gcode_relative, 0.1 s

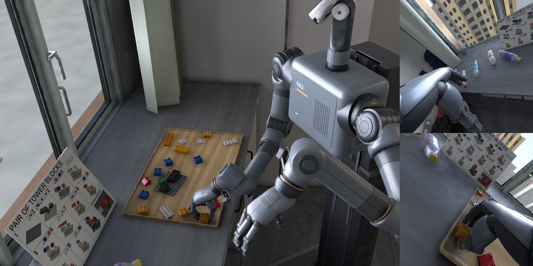R 466 -152 26, 1 1 -100, 82 -57 1, 32, tips 17 21 123, 26 69 125, 6 69 125, -13 40 67. L 511 326 424, 0 0 -100, -100 0 0, 96, tips 17 13 122, 29 -106 123, 6 -107 125, -18 -107 121. Base. Camera 899 954 1240, -31 -76 -58, -91 42 -7

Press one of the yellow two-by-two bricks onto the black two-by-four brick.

T1 G91 G1 X0.0 Y0.0 Z0.0 A0.0 B0.0 C0.0 S14.0
T1 M100 (index) -0.1 -1.5 0.0
T1 M100 (middle) 0.0 -1.5 0.0
